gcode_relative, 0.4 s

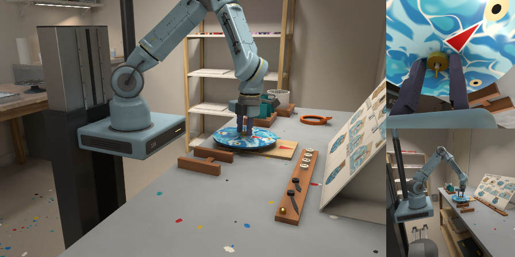R 507 -1 51, -1 0 -100, 85 -52 0, 33. Base. Camera 766 -926 364, -42 86 -30, 90 43 -1

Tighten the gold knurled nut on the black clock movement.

G91 G1 X0.6 Y13.3 Z-0.5 A-0.1 B-0.1 C49.1 S32.1
